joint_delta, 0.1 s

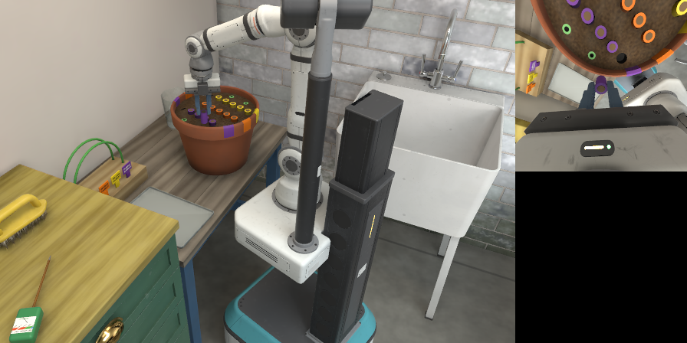R joints -10 -4 120 1 63 48, 415 65 305, 0 1 -100, -63 -78 -1, 22. Torso joints 387. Base. Camera -576 920 1046, 52 -60 -61, -75 -67 1

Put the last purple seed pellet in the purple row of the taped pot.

R571486520495496431491 B500500500
